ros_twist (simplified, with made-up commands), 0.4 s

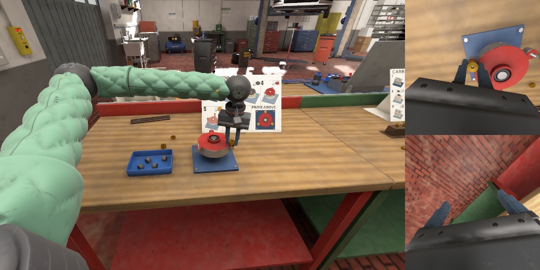R 660 -560 223, 0 0 -100, 0 100 0, 110. L 691 242 110, 0 0 -100, -23 97 0, 24. Head 31 32. Camera 138 44 505, 72 43 -54, 51 -86 -1

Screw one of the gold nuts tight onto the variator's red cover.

right_twist: {linear: {x: 0.000, y: 0.000, z: 0.000}, angular: {x: 0.00, y: 0.00, z: 0.00}}
right_gripper: {position: 0.110}
left_twist: {linear: {x: 0.000, y: 0.000, z: -0.001}, angular: {x: 0.00, y: 0.00, z: -1.83}}
left_gripper: {position: 0.039}
head: {pan: 0.00, tilt: 0.00}
